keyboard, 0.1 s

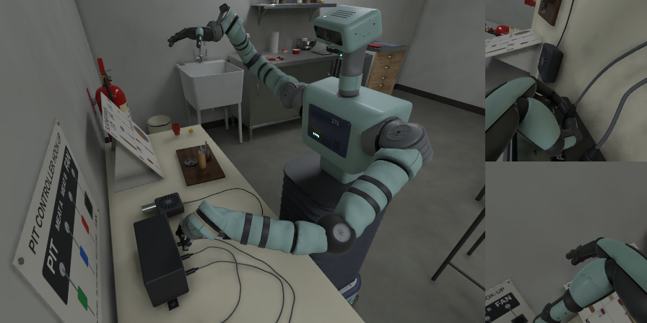R -186 126 867, -31 33 -89, -95 -7 30, 81, tips 13 -10 103, 18 89 104, 3 90 105. L -177 590 454, -38 91 -18, 42 0 -91, 1, tips 16 -29 91, 16 -48 92, 6 -37 53. Base. Camera 625, 0 56 83, 100 0 0

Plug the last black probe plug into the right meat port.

L> a1 s1 x1
